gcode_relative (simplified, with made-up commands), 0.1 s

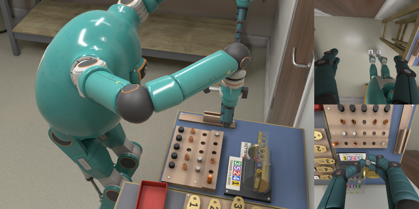R 497 -256 141, 0 1 -100, -6 100 1, 3, tips 0 -10 145, 12 11 146, -12 9 146. L 495 223 203, 0 0 -100, 0 -100 0, 126, tips 0 75 145, 12 -74 147, -12 -74 147. Base. Camera 492 -1180 974, -17 74 -65, 98 22 0

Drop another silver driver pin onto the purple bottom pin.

T1 G91 G1 X18.8 Y-9.1 Z9.2 A0.3 B0.1 C-0.1 S0.0
